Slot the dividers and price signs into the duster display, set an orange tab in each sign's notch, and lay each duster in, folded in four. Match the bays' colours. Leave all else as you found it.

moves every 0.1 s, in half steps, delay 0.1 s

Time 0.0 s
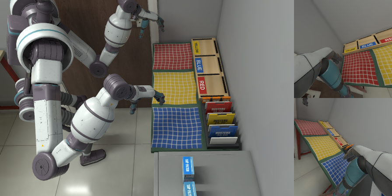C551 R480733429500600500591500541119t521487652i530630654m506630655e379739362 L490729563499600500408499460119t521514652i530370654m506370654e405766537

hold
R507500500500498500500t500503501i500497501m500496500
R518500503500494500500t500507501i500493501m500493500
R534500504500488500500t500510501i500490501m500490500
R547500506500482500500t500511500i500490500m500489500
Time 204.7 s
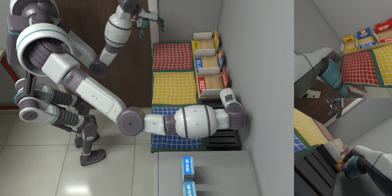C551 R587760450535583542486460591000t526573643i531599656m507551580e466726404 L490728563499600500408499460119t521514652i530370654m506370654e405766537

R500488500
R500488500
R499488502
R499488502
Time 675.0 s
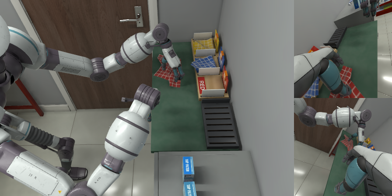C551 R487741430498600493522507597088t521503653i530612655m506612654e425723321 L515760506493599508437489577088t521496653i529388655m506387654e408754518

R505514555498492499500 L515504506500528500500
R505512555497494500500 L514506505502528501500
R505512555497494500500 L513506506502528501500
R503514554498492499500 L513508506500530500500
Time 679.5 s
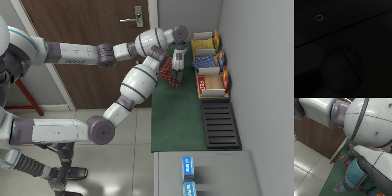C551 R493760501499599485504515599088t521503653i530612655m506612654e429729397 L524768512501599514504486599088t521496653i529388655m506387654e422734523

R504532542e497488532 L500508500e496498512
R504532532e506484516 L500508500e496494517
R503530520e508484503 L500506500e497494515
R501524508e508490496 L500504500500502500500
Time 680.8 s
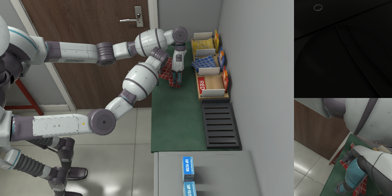C551 R494771510499599486504514599088t521503653i530612655m506612654e431723403 L524771513501599514504486599088t521496653i529388655m506387654e422733526

R500504500
R498504499 L500502500
R498504499 L500502500
L500502500
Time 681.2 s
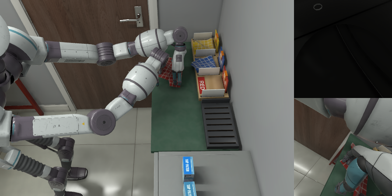C551 R494772510499599486504514599088t521503653i530612655m506612654e430724403 L524771513501599514504486599088t521496653i529388655m506387654e422733526

R500504500
L500502500
Ri499501500
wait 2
Rm500501501 L500502500
Li501500499
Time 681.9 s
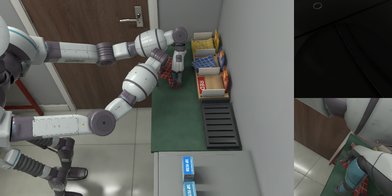C551 R494772510500599486504514599088t521503653i530612655m506612655e430724403 L524771513501599514504486599088t522496653i529388655m506387654e422733526

L502504501
Lm499500500
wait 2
Rm500501500
R500506500 L500504500
R501506498 L502504501
R500504493 L506504499i500500501m499500501
R499504487i501500500 L510504497
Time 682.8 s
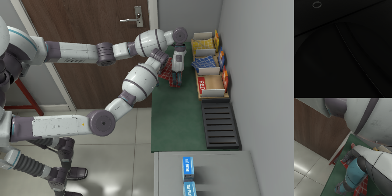C551 R494772510500599487504513599089t521503653i529613655m506613654e430724402 L524772513501599513505487599088t522496653i530388654m506387654e422733526

R499504480 L513504495
R500504473 L516504492i499500500
R500504466m500497500 L521506488
R498502462 L525506486m500499500
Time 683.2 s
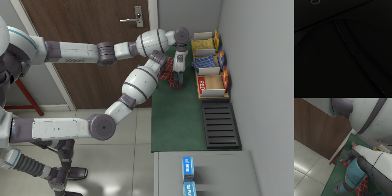C551 R494772506500599487504513599090t521503653i530612655m506615654e430726398 L526771512501599513505487599087t522496653i530388655m506389655e423731524

R496502453m500496500 L529504484i499499500m500498500
R496500450i499500500 L530506482m500497500
R497500449m500499500 L531506480
R496500450 L531506480i499498500m499497500
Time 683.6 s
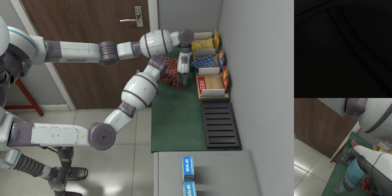C551 R492772496500599486504514599088t521503653i530612655m506612655e431730389 L532772508500599513505487599086t521496653i530389655m506389655e428727520

R496500450m500501500 L533506482m499497500
R496500450 L532506483m499497500
R497502456 L530506482i499497499m499497500
R498504462 L526506484
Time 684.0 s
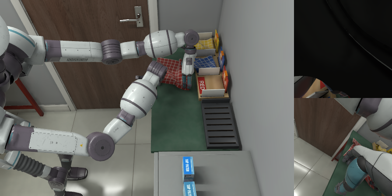C551 R491772485500599486504514599089t521503653i529612655m506612654e430734379 L538772505500599513505487599087t522496653i530389655m506388654e434720514

R499502470 L521504488
R499500477 L518504488
R498500482 L513506492
R498502486 L511506495
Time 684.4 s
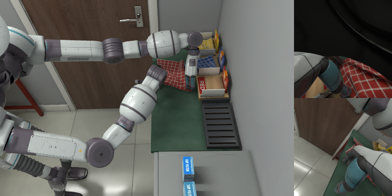C551 R491772479500599486504514599089t521503653i529612655m506612654e429736373 L542772502500599513505487599088t521496653i529387654m506388654e438715510

hold
Li500500501
Lm499498501
hold
